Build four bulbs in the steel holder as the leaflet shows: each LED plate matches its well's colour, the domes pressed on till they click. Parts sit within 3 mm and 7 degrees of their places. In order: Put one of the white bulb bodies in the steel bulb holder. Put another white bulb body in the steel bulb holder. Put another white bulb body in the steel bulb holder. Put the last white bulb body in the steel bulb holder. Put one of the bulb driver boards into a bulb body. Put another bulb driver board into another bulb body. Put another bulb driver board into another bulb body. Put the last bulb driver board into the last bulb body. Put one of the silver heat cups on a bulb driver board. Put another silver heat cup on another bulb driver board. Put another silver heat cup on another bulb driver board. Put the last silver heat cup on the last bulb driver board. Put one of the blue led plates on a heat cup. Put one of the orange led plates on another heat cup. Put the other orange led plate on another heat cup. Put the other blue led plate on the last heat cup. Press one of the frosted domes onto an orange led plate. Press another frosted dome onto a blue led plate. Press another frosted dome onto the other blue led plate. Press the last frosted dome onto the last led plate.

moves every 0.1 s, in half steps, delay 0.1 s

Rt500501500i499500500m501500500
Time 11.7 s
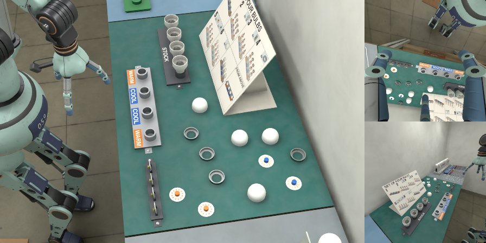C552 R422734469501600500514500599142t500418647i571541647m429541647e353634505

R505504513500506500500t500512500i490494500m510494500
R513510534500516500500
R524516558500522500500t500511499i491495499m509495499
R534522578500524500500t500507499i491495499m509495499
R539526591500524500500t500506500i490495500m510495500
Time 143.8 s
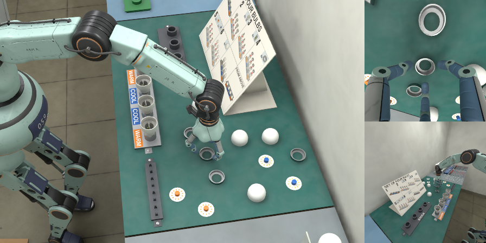C552 R513802465500600500599500516058t500463647i532519647m468518647e438699482

R497522499502500499500
R499528498
R502524499
R500514500
hold
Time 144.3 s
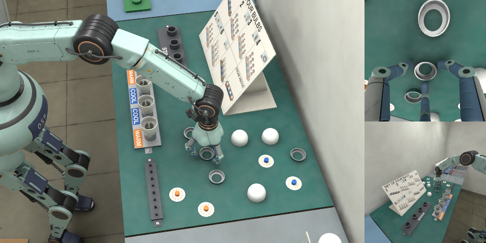C552 R513807465500600501599500516058t500463647i532519647m468518647e439702482

hold
hold
Rt500506500i495497500m505497500
Rt500502500i498499500m502499500
Rt500505499i494496499m507496499
Rt500505500i496498500m505498500
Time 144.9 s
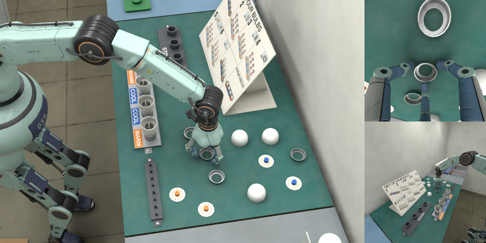C552 R513808465500600501599500516052t500466647i530517646m470517647e439702482

Ri496498500m504498500
Rt500504500i500500501m501500500
Rt500501499i496498499m504497499
Rt500504498i492495497m508495497
R500496500t500507497i488493495m512493495
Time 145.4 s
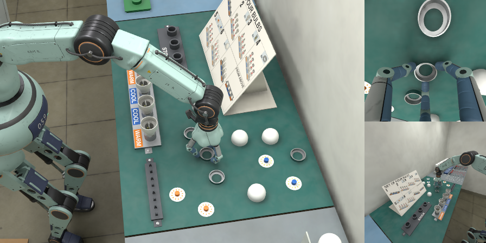C552 R513807465500600501599500516045t500470646i527516647m474515647e439702482

R497474502i489494496m511494496
R487452505
R461436516
R432432526
R415436533
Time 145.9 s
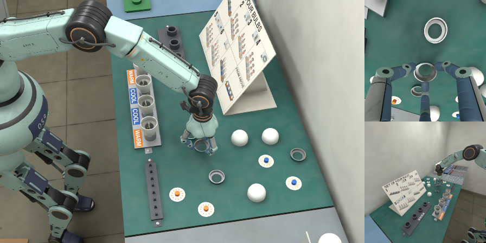C552 R505795468501600500599499515043t500470646i526515646m475514646e433685484

R407444536
R406452537
R402456539499500503500
R402466539
R404476538
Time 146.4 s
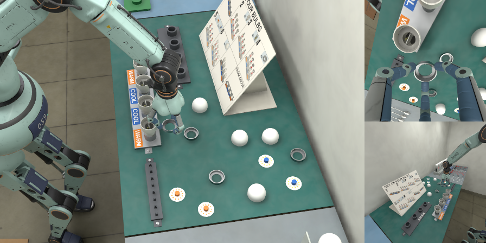C552 R478782478501600500599499515043t500470646i526515646m475514646e415660490

R425498530
R451514519
R477514509
hold
hold
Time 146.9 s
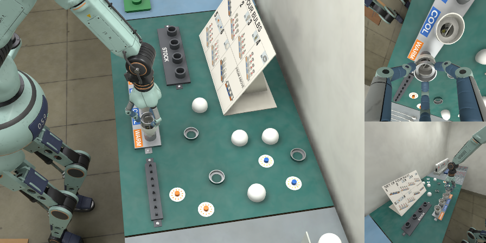C552 R466783482500600500599500515043t500470646i526515646m475514646e410655492

hold
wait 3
R502508499
R503516501
R503518501
R500516500
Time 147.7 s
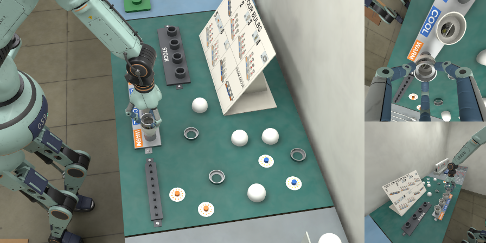C552 R467785482500600500599500515043t500470646i526515646m475514646e411656492

R500510500
R500504500i489496496
hold
hold
Rt500503499i495498498m506498498
